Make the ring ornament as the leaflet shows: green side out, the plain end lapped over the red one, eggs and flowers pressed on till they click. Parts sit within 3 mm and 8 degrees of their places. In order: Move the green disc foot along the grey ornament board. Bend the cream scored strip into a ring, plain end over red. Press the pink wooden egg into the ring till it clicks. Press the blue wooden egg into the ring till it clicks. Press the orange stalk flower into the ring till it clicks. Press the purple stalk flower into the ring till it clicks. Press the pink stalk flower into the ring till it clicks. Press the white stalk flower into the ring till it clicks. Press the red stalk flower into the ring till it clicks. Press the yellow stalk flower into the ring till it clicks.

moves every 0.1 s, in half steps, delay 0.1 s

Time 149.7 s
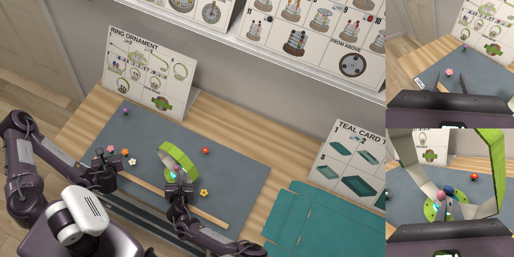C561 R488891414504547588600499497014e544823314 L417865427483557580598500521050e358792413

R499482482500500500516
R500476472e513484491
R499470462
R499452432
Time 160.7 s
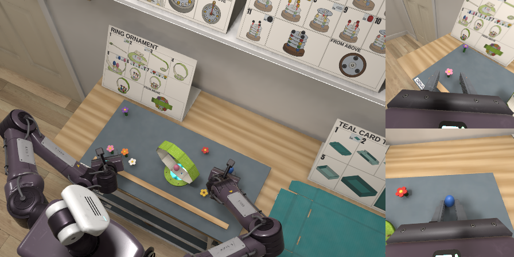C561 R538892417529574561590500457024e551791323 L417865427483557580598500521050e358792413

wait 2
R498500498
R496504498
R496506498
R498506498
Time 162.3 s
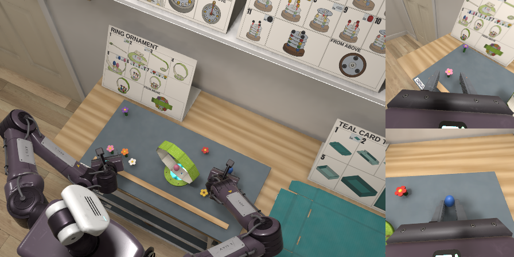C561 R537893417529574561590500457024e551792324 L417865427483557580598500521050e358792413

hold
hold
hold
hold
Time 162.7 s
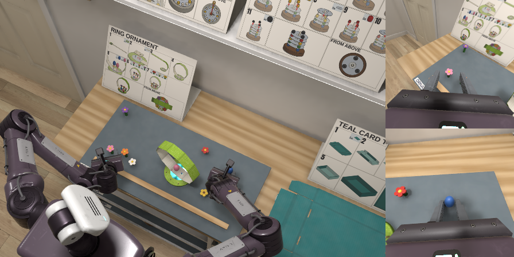C561 R537893417529574561590500456035e551792324 L417865427483557580598500521050e358792413

hold
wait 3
R500498500510500495503
R500496502521498489500e501520492
R500496502525498488500e501530488
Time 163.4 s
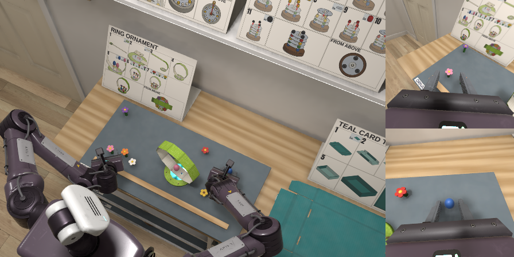C561 R537893418531571563590500456042e551792324 L417865427483557580598500521050e358792413

R500496500525500488500e499530492
R500496500525500488503e494530500
R500496502525500488495e492530499
R500494502525500490500e487538507
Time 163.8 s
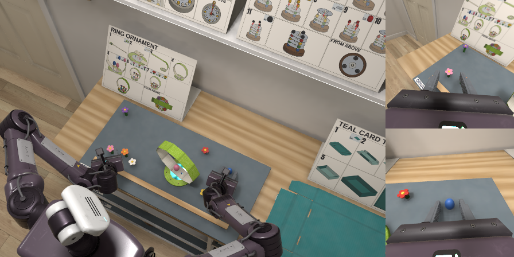C561 R537892418536556575590500457045e551798322 L417864427483557580598500521050e358792413

R500494500523500490500e485536509
R500494500515500493505
hold
R498498500
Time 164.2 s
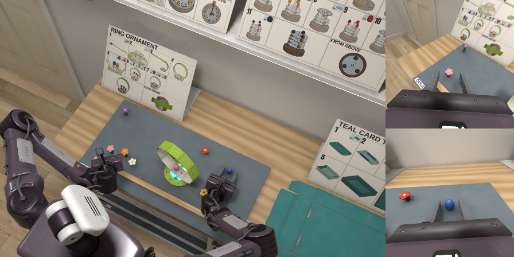C561 R538892419540541582590500457040e549804323 L417865427483557580598500521050e358792413

hold
hold
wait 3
R500498498502500500460
hold
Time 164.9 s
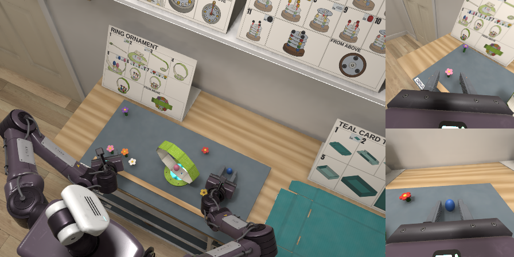C561 R538892419539541582590500457040e549805323 L417865427483557580598500521050e358792413

hold
hold
hold
hold
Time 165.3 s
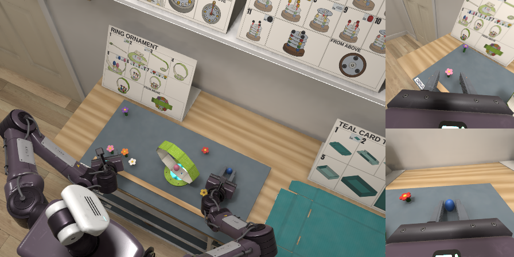C561 R538892419539540582590500457024e549805323 L417865427483557580598500521050e358792413

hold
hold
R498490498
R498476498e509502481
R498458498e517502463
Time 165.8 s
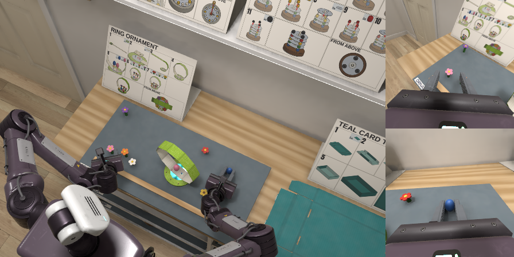C561 R538890419540540582590500457023e549804323 L417865427483557580598500521050e358792413

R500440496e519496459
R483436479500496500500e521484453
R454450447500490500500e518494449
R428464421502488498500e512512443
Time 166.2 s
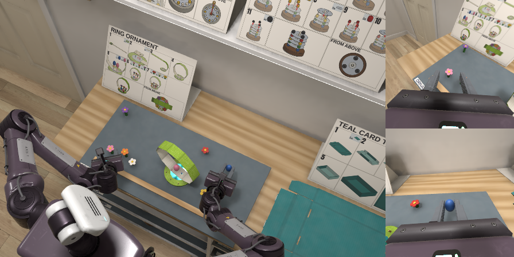C561 R535878416538541583591500459024e553803313 L417865427483557580598500521050e358792413

R416474410502486498500e504530444
R408482409502484500500e498538450
R400488415502482500500e488546465
R390496436502482498500e479560486
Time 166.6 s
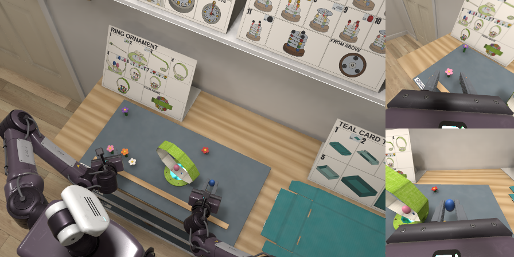C561 R516873396528541587595500470024e555807301 L417864427483557580598500521050e358792413

R378504465500480498500
R381512505500480500500
R398516555502480500500
R428520577500484500500
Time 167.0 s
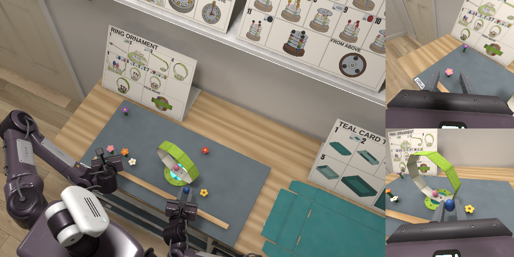C561 R491875393515540590599500484023e548820304 L417864427483557580598500521050e358792413

R465524570
R494526554500496502500
R511524541e499492518
R518524533
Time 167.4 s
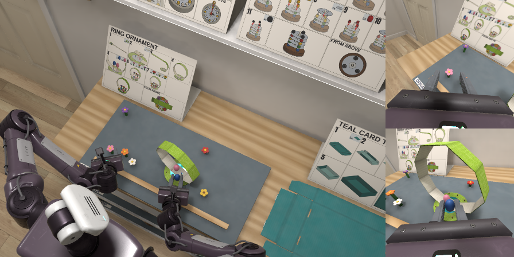C561 R485880408510540591599500490023e543824314 L417865427483557580598500521050e358792413

R520526533
R514520527
R507508511
hold
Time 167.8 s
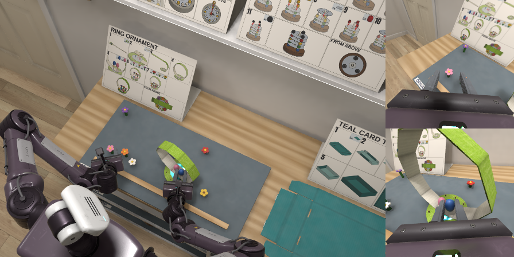C561 R488885415509540591599500490023e542823316 L417865427483557580598500521050e358792413

R500498496
hold
hold
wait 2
R498500500500496500500
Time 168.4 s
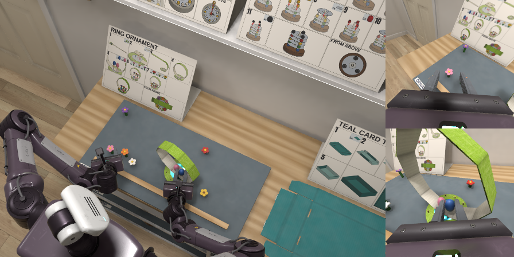C561 R489885415509540591599500490023e542823316 L417865427483557580598500521050e358792413

R498502504500490500500
R500504506500488500500
R500504504500492500500
R500504500
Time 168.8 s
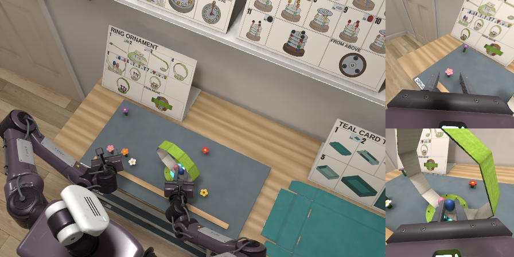C561 R488886416504540592600500496023e544822316 L417865427483557580598500521050e358792413

R500504498
R500506496
R500508496
R500510498
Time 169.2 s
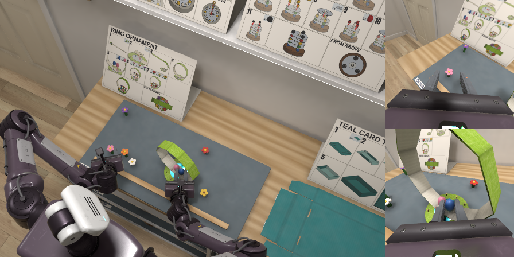C561 R488887416503540592600500497023e543822316 L417865427483557580598500521050e358792413

R498508498
R498508498
R500508498
R500508498
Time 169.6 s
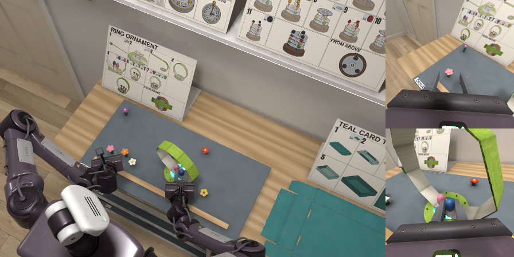C561 R488889416503540592600500497023e543823316 L417864427483557580598500521050e358792413

hold
hold
R500502498
R500496498500498500500
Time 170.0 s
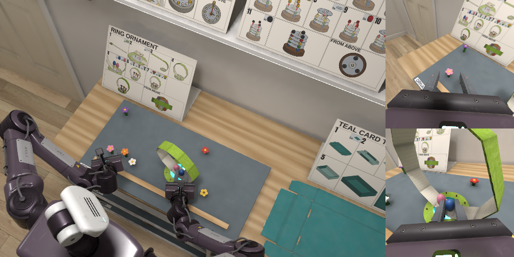C561 R488889416503539592600500497023e542823316 L417865427483557580598500521050e358792413

R500494498500490500500
R500494500500482500500
R502494500502476500500
R500498500502474500500
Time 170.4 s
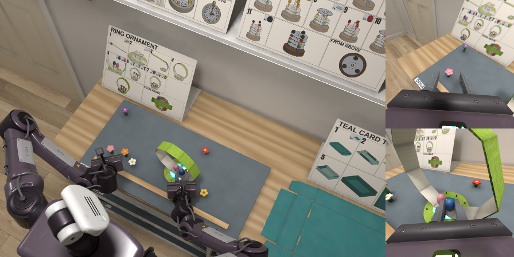C561 R488889417494540592600500506023e545821315 L417865427483557580598500521050e358792413

R502500500500474500500
R500502500498478500500
R500500500500488500500
hold
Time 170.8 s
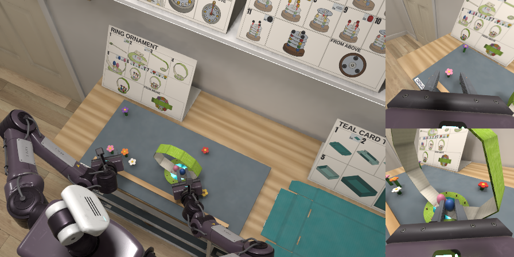C561 R489889417479540589597500523023e548816313 L417865427483557580598500521050e358792413

hold
R500498498500500500514
R500498498500500500506
hold
hold
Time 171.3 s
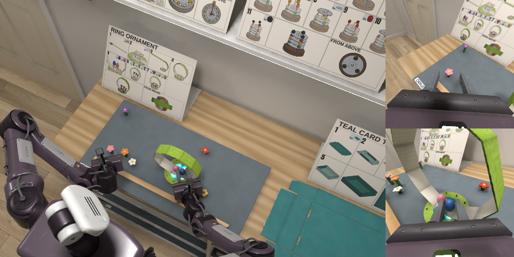C561 R489889417478540589597500524035e548816313 L417865427483557580598500521050e358792413

hold
hold
hold
hold
hold
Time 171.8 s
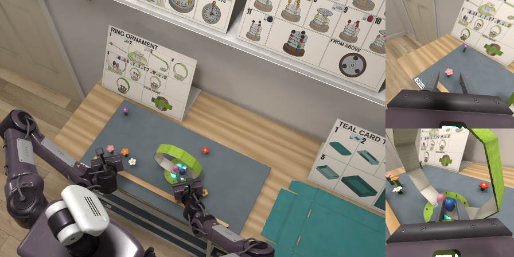C561 R489889417478540589597500524029e548816313 L417865427483557580598500521050e358792413

Le481514491
Le465526481
Le463528479
Le466530477
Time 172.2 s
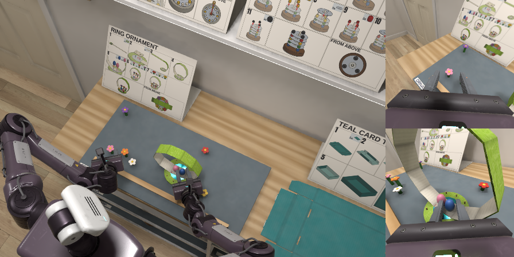C561 R489889417478540589597500524029e548816313 L417865427482557580598500521050e355794411

Le468530476
Le472528478
Le476526478
Le478526478
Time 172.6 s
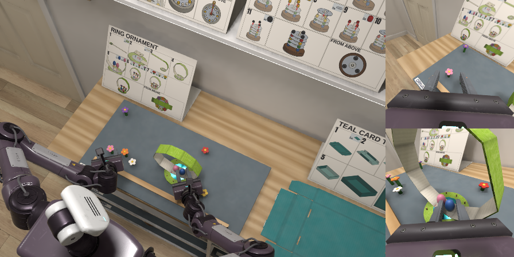C561 R489889417478540589597500524029e548816313 L417865427483557580598500521050e348800406

Le481526479
Le483528479
L500498498500502500503e483526479
L506498502494522494500e460492471
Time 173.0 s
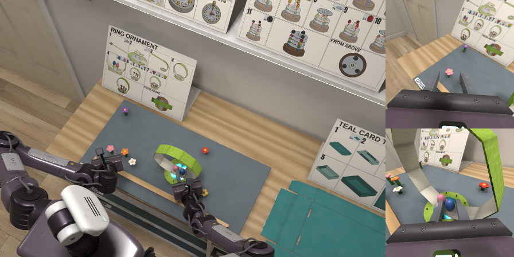C561 R489889417478540589597500524029e548816313 L417865427483557580598500521050e343806401

L512500505489544485500
R501492490 L512498501487550483495
R504486478 L510498499485544485500e434456443
R506486472500500500521 L512498499485540487500e448464446
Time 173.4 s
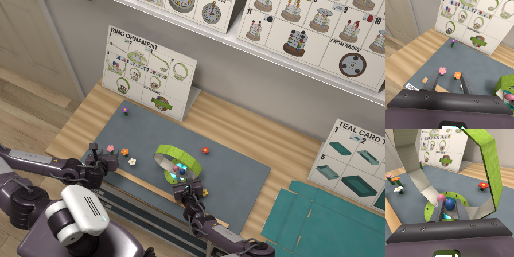C561 R489888416478540589597500524029e549815313 L420864428512564576599491492053e331798393

R511480459 L512502497479540488505
R518470439 L512502501471540486500
R529466428488496495500e532446440 L508502503461530487500
R541464431467492486500e537414438 L506500504453510489500
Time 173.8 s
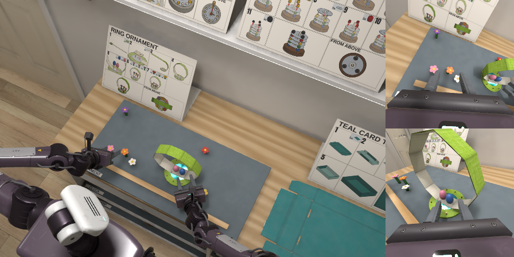C561 R492883405478541588597500524048e552811305 L422865429538574556592478467048e322789384

R551466435453490481500e530402440 L501500508448488492500
R555470436447488478500e518416449 L499502510452470495500
R555474434446488476500e510430473 L499502508458458497500
R559476430444490476500 L500502506464450497500
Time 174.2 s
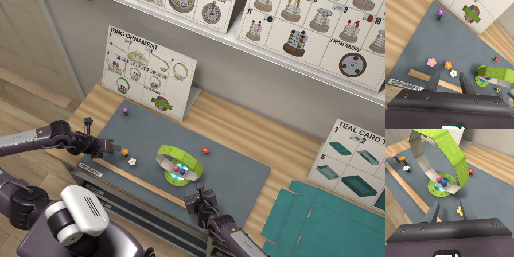C561 R503876391480571567594496533050e559793291 L423865431538587532592463490048e324790388

R563476428442490474500 L497502508466446498500
R567478427440488474500 L499500508468444498500
R569482427440490474500 L499502508470442496500
R567484427440490474500 L499502508472442494500
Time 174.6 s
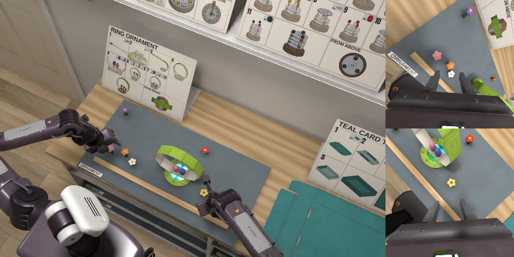C561 R516871375491595530590495543050e559782293 L423866433529593522586464537048e331794395

R566486425440490474500e486456577 L500504506472442494500
R566490425440488474500e478444587 L502502506470444494500
R561490432446490474500e470444588 L502502506471444492500
R537492461467494484500e478462557 L502504506471442490500
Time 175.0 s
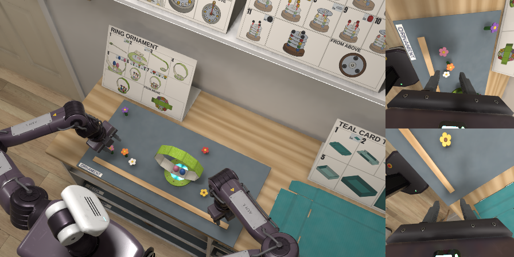C561 R531869359509599487585499552050e557772307 L423867435526596513558474577048e336797399

R513494487 L502506506469444490500
L506504506465448487500
L508508505467454488500
R500500498 L512522503479472490500
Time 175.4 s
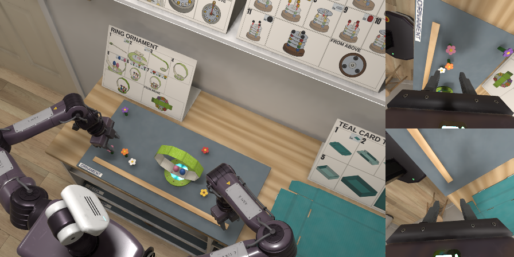C561 R534868356514597479584500554050e554767313 L424868437531595500520493598048e338799400

L514532501490490495500
L508522499
hold
L498498496502500500500
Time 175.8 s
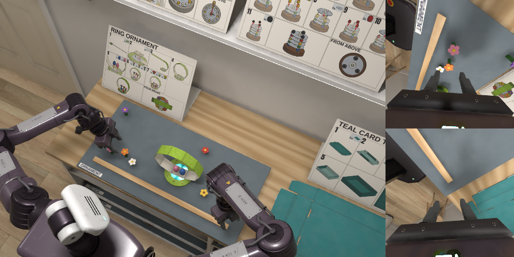C561 R534869356514597478584500554050e554768314 L426873437534594496511500599048e340801401

hold
hold
hold
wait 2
L502498498
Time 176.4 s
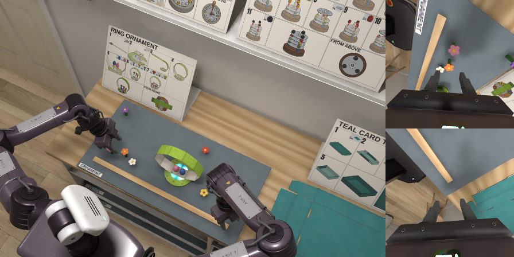C561 R534869356514597478584500554050e554767314 L426873437534594496511500599048e340801400

L502496496
hold
L500498498
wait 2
L504512496
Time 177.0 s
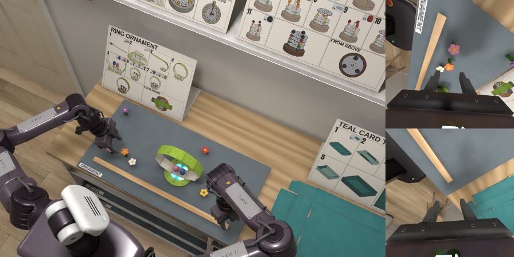C561 R534869356514597478584500554050e554768314 L426873437534594497511500599048e340801401

L510534495500502500494
L515544493500504500500
L514538495
L512532495
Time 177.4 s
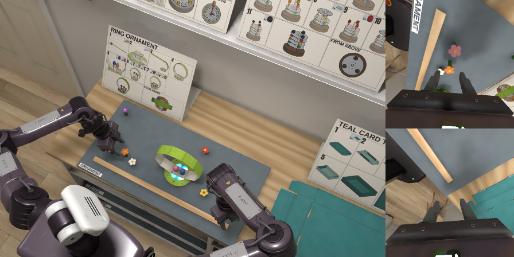C561 R534869356514597478584500554050e554768314 L428879436534594496513500599044e342804401

L510530497500500500500
L506522496
hold
L500500498
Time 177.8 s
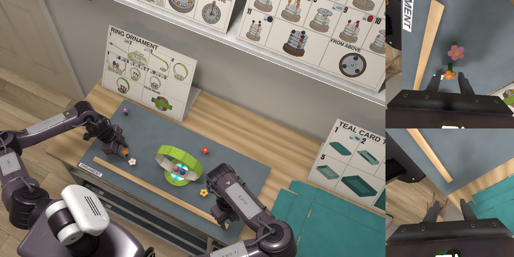C561 R534869356514597478584500554050e554767314 L430886436534594495513500599042e344807402

hold
L500498498500500500460
L500498498500500500460
L500498498500500500460
hold
L498498498
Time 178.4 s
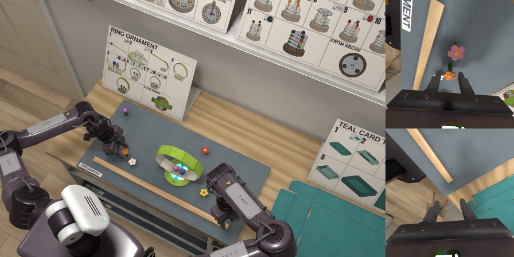C561 R534869356514597478584500554050e554767314 L431886436534594495513500599036e344807402

L498498498500500500470
hold
L500488498e504490506
L500474498
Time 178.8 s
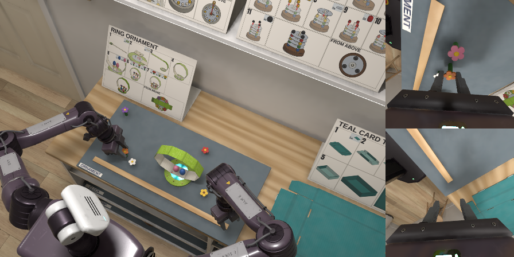C561 R534869356514597478584500554050e554768314 L430885436534594495513501599029e344806402

L500452498
L502434496
L528432478500488500500
L570446451500468500500
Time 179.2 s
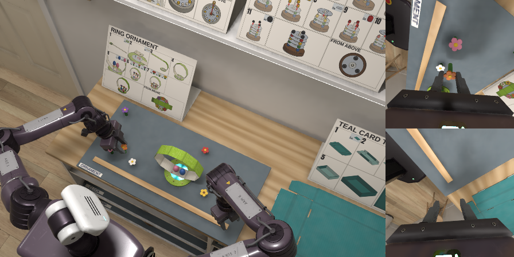C561 R534869356514597478584500554050e554767314 L431875436534594496511500599029e343803403

L597462433500456500500e556508530
L607472428500452500500e579496542
L610484426500452500500e599484547
L610494424500450500500e621470549
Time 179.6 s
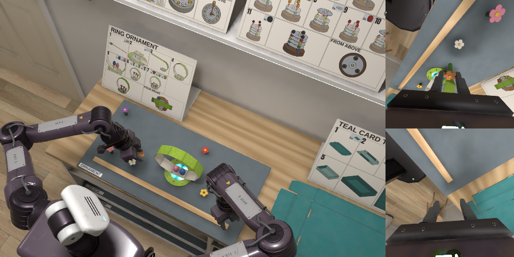C561 R534869356514597478584500554050e554768314 L453867421533594507479500598029e354803408

L606506425500450500500e641462540
L602516427500452500500e652454527
L576528451500464498500e618470508
L539538485e560496496
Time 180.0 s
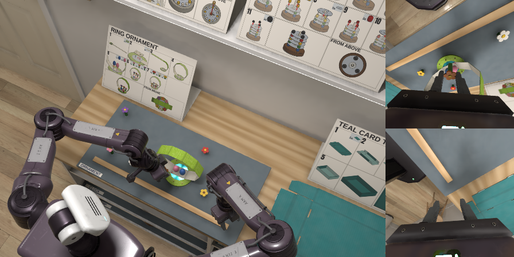C561 R534869356514597478584500554050e554768314 L476870406529594519446500584029e384795417

L514546505498496498500
L505548512
L505534510
L502514502
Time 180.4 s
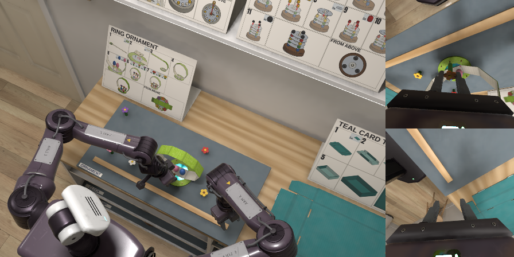C561 R534869356514597478584500554050e554767314 L480880407528594520442500582029e391797416

hold
L498498498
hold
hold
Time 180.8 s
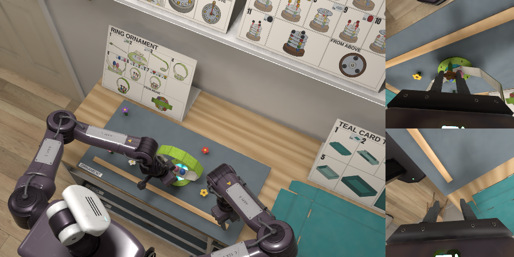C561 R534869356514597478584500554050e554767314 L480881407528594520443500582029e392798416

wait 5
L496498500
hold
hold
hold
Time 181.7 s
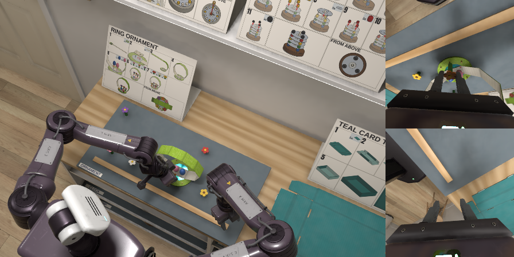C561 R534869356514597478584500554050e554767314 L480881407528594520443500582029e392798416

L498502498
L498506498
L500508498
L500506498
L498504498
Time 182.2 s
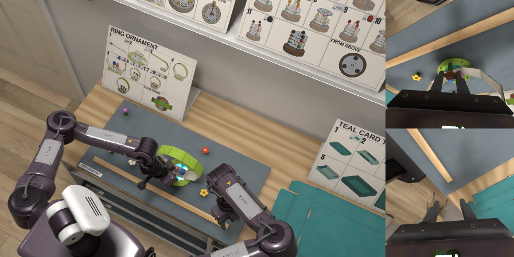C561 R534869356514597478584500554050e554767314 L480882407528594520443500582029e392799416

L500502500
L500502502
L498502500
L496504498
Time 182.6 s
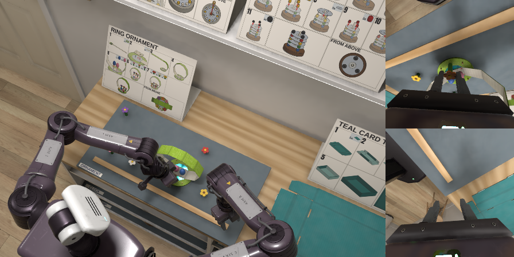C561 R534869356514597478584500554050e554767314 L481883407528594519443500582029e392799416

L496506498
L498508500
L498508500
hold
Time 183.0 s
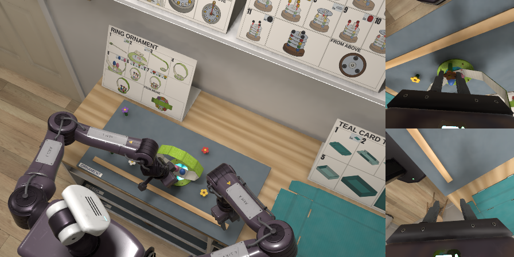C561 R534869356514597478584500554050e554767314 L481884407528594520443500582029e392800416

L496506498
hold
hold
L498500500500500500500
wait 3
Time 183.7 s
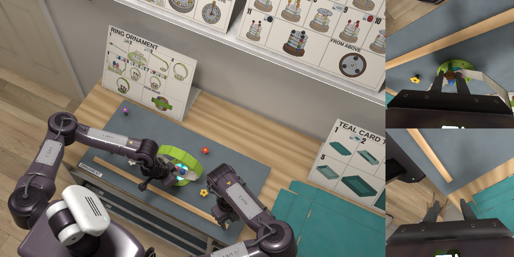C561 R534869356514597478584500554050e554767314 L481884407529594520443500582029e392800415

L498498500
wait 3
L498498498500500500514
L498498498500500500506
hold
hold
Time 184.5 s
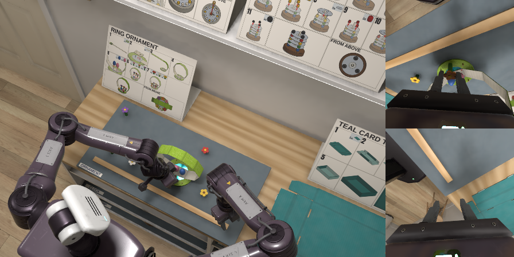C561 R534869356514597478584500554050e554767314 L481884407528594520443500582035e392800415

hold
hold
hold
hold
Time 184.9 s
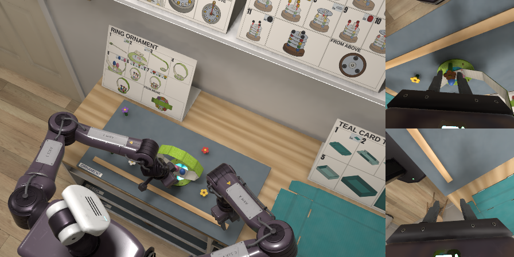C561 R534869356514597478584500554050e554767314 L481884407528594520443500582035e392800415

L496496498
L492484495
L484464493500498500513
L466440494500496500500
L442428498502494498500
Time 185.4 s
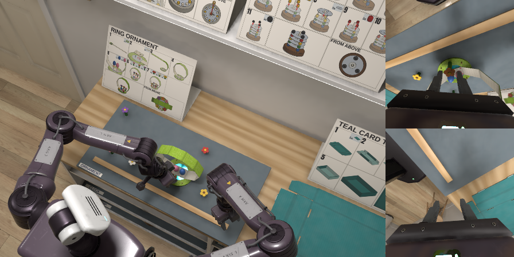C561 R534869356514597478584500554050e554767314 L478879406528594520442500581035e391798416

L410440520506484496500
L385460544508476495500e388474494
L377472561511472493500e371476483
L382478574511470493500e374482469
